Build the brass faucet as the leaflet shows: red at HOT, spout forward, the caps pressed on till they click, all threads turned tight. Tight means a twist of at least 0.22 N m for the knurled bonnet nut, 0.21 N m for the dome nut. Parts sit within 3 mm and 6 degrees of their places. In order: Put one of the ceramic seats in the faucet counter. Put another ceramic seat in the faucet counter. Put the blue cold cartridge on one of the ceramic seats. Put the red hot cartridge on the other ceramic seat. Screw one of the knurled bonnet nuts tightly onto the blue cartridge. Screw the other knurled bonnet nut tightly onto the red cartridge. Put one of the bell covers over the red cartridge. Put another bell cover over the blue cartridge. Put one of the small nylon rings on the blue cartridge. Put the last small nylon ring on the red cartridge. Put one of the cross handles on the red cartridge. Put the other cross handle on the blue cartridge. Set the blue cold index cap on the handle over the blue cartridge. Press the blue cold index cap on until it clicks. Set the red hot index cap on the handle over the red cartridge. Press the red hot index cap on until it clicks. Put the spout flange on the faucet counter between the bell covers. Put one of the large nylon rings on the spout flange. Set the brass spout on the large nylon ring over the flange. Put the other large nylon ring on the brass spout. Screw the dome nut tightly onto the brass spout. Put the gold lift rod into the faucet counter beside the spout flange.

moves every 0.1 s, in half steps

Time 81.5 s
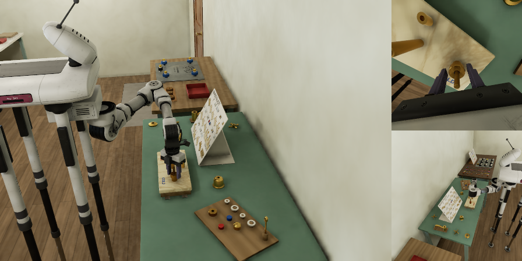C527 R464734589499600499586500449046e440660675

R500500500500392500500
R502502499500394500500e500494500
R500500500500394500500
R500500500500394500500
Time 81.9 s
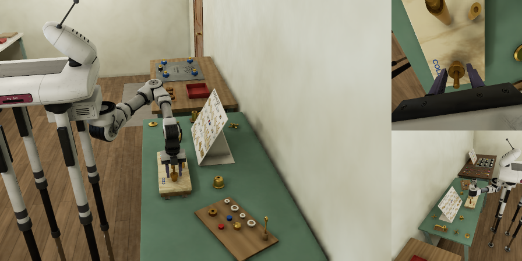C527 R464734589499600499599501516046e440658674

R500500500500394500500
R500500500500394500500e500494497
R500500500502392499500
R500500500502392499500
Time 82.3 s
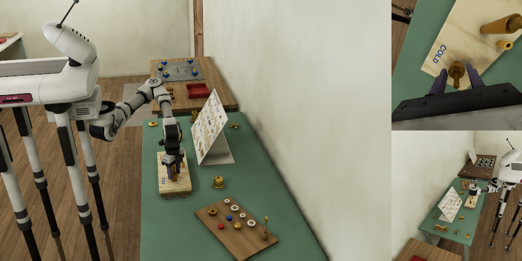C527 R464734589500600499550501587046e440656674

R499500498500394500500
R500500500500394500477
R500500500500394500500
R500500500500400500500
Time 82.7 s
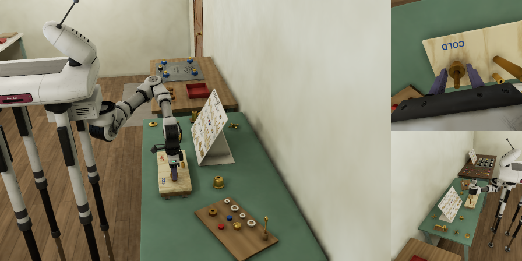C527 R464734588499600499474501597046e440653673

R500500500500438500500
R500500500500476500500
hold
hold
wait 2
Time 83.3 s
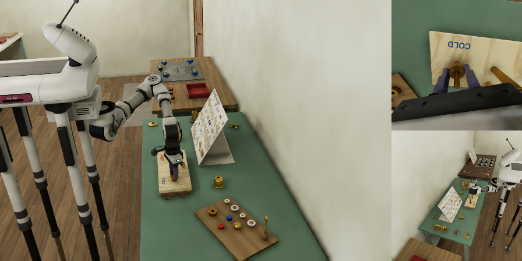C527 R464734589499600499456500590035e440652673

R500500500500546500500
R500500500500592500500e501518504
R500500500500608500500
R500500500500608500500
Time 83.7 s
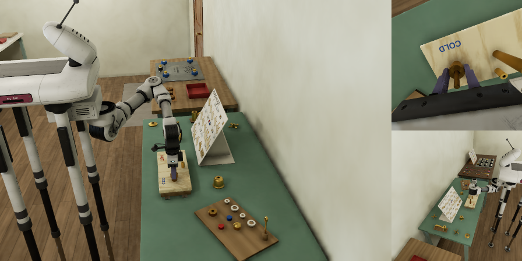C527 R464734589499600499507501600035e440655673

R500500500500610500500
R500500500498610501500
R500500500498608501500
R500500500498608501500
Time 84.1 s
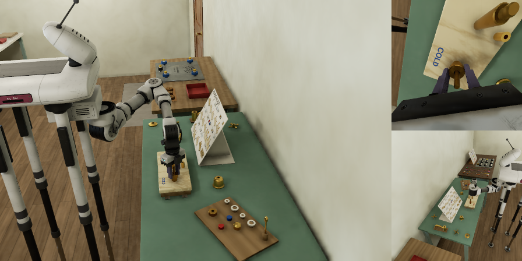C527 R464734589500600499577501564035e440657674

R500500500498610501500
R500500500498610501500
R500500500500610500500
R500500500501610502500e502514503
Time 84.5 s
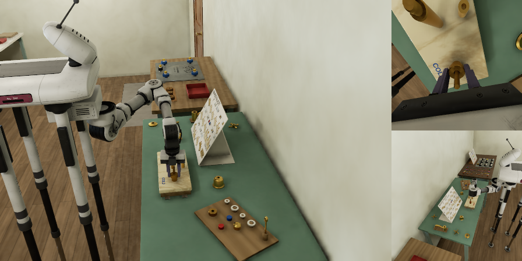C527 R464734589500600499599500488035e440659675

R500500500501608502500
R500500500500608500500
R500500500501610502500
R500500500501610502500
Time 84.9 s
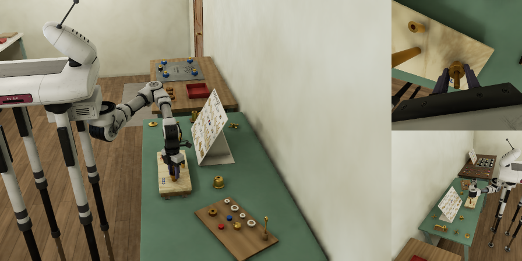C527 R464734589500600499560499420035e440661675

R500500500500610500500
R500500500500610500500
R500500500500610500500
R500500500500604500500
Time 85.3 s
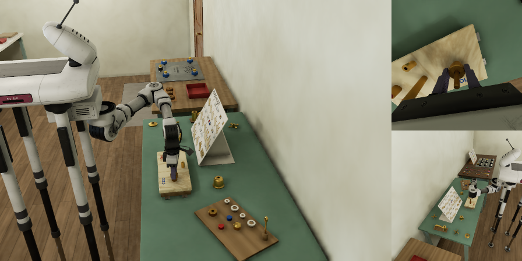C527 R464734589500600499484499401036e440663675

R500500500501566502500
R500500500500526500500
R500500500500508500500
hold
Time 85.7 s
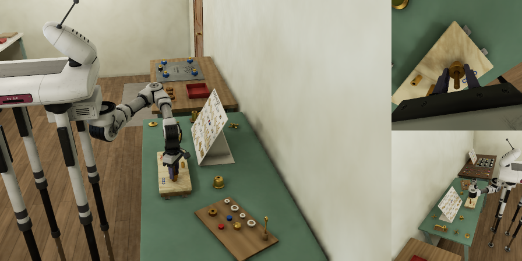C527 R464734589500600499457499410035e441663675

R500500500500502500513
hold
hold
hold
R500500500500502500500
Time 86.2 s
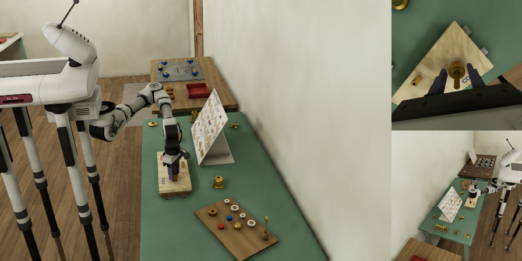C527 R464734589500600499457499410048e441663675

hold
hold
R500472500500498500500e495492503
R500442497500496500504e494478502
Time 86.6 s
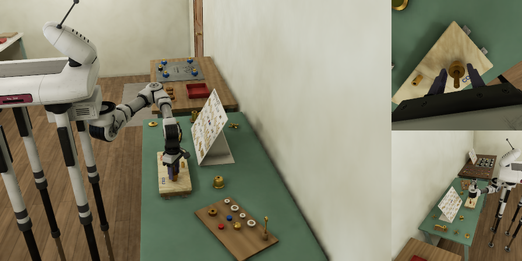C527 R464734589500600499456499410048e440662675

R505420489500486500500
R510416476500476500500
R525446448500472500500
R542488424500472500500
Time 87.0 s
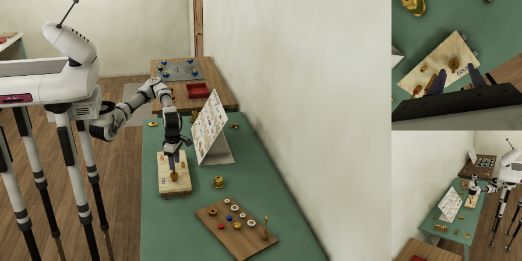C527 R467717583500600499470499405052e444654671

R555516415500472500500
R563526419500472500500
R566530424500470500500
R569532427500470500500
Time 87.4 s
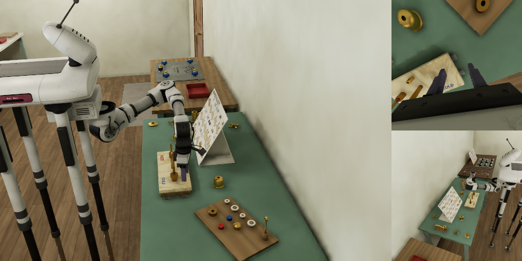C527 R480721566499600499491499400052e460654653

R571532428499472498500
R571532428499472498500
R573532429499472498500
R572532432499472498500
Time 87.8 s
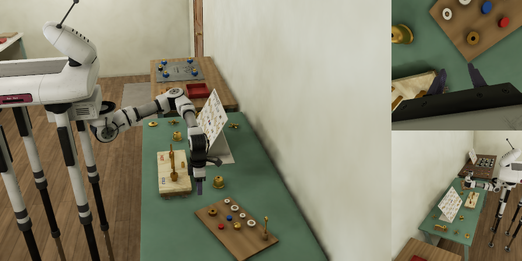C527 R495728550499600499512499401052e471658636

R565530440499474498500
R555530449499478498500
R537528466499486498500
R520526483499492498500
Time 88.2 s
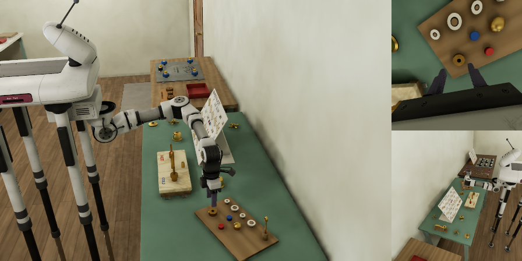C527 R506733540499600499527499404052e476663623

R507516495
R502506499500498500500
hold
hold
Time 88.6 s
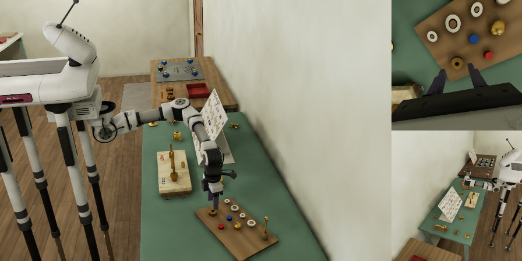C527 R507736538500600499530499405052e476664622

hold
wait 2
R500520500
R500540500
R499546498
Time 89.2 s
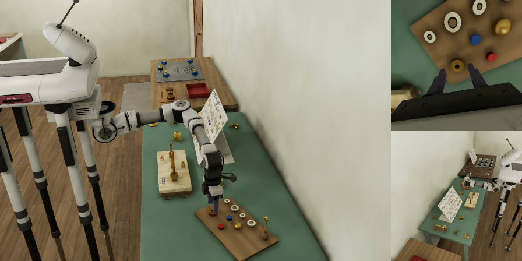C527 R507742538500600499530499405052e476666622

R499542498
R500530500
R500522500
R500510500
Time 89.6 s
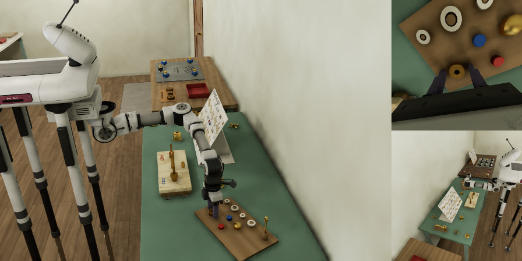C527 R507748538499600499530499405052e477670621

hold
R500500500500500500472
R500500500
hold
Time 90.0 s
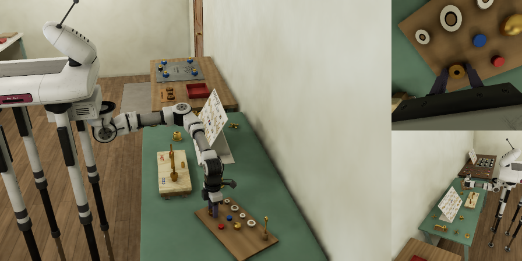C527 R507748538499600499530499405037e477670621

hold
hold
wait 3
R499472508500494500500
R497448520500484500500
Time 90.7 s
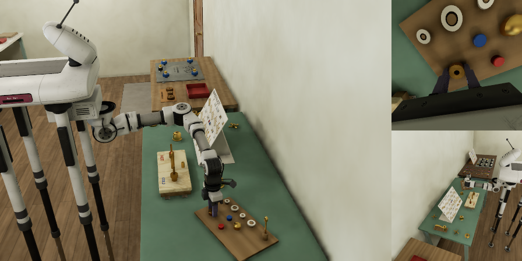C527 R507746539499600499531499405035e477669622

R491442546500474500500
R487452572500466500500
R484462589500462500500
R482470593500462500500
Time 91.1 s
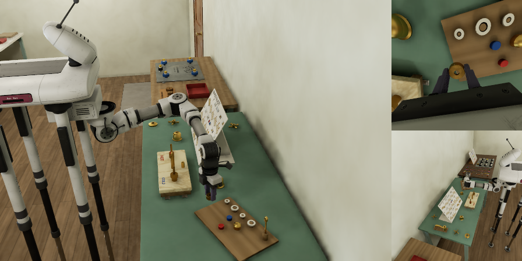C527 R505735553500600499553499415035e471661636

R482472593501462502500
R482472593501462502500
R482474593501462502500
R481474594500460500500
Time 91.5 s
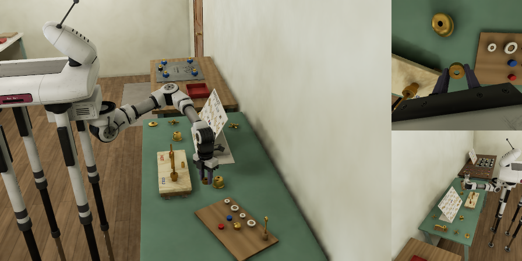C527 R501729573500600499574499433035e461655653

R477474592500460500500
R472474593501462502500
R468476591501462502500
R464476589500462500500
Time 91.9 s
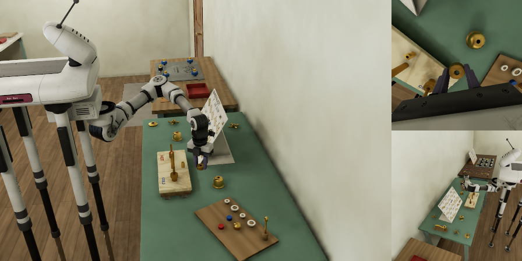C527 R495724592500600499591499458035e446650667

R458478586500462500500
R452480585500462503500
R448482583500462503500
R443484579501462502500e406502547
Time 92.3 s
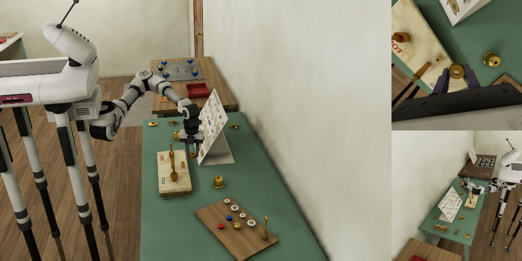C527 R485719611500600498599500485035e427646679

R438486575501462502500e405520545
R436488572500462500500e397514538
R433488572500462500500
R432488570501462502500
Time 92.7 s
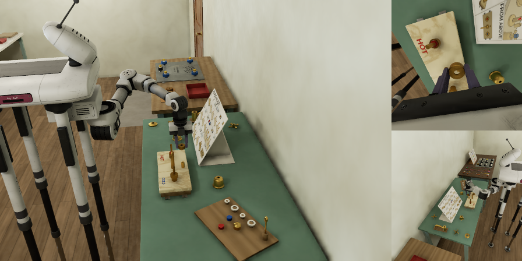C527 R472717627501600498599500514035e404648687

R437492564501464502500
R446496555501470502500
R463506538501478502500
R481514521500486500500
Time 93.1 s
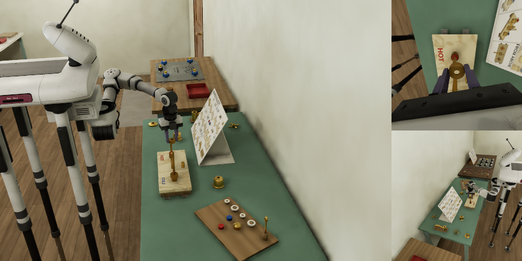C527 R460716638500600499593500536035e385647688

R493512507
hold
R500500500
hold
R500500500
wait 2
R499508498
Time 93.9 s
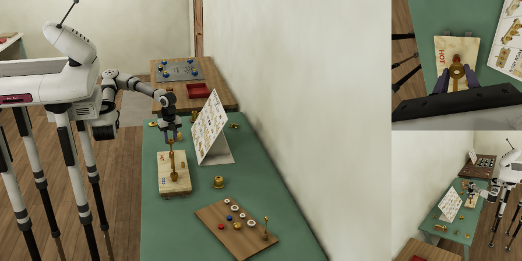C527 R459717639500600499592500538035e384648688

R497516500
R499522498
R500522500
R500518500
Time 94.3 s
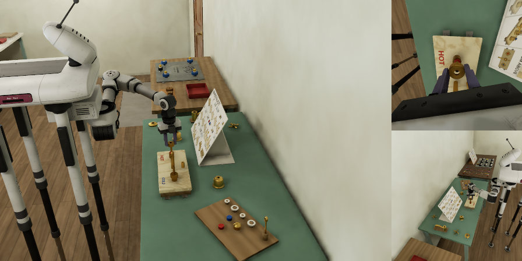C527 R459722639500600499593500538035e384650689

R500516500
R500526500
R500538500
R500538500
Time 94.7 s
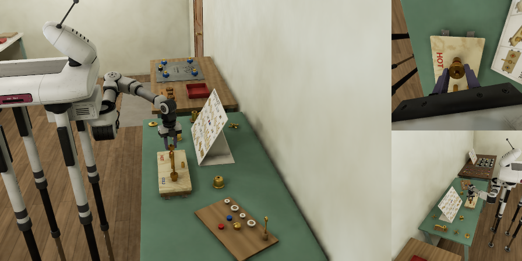C527 R459727639500600499592500538035e385652690

R500530500
R500520500
R500512500500492500500
R501506502500454500500
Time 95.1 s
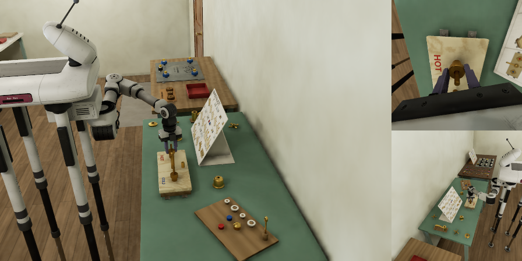C527 R459732639500600499592500540035e387654690

R500502503500414500500
R500500503500394500500
R500498503500388500500
R503498500500386500500
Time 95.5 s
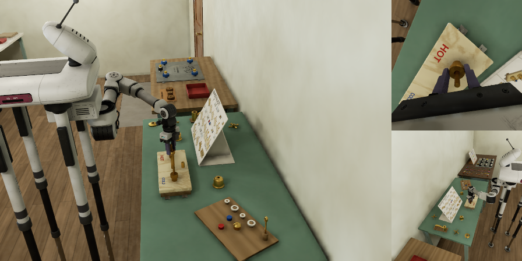C527 R459733639501600499545501590036e386651689

R504498499498384501500
R503498500498384501500
R503500500500386500500
R501500502500386500500e498506501
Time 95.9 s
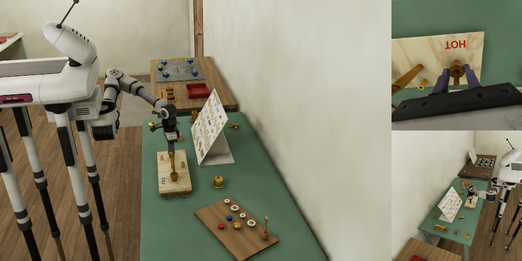C527 R459733639501600499463501593035e388647688

R500500503499394498500e492524506
R500502503499432498500
R498502501500474500500
R499502498498494501500
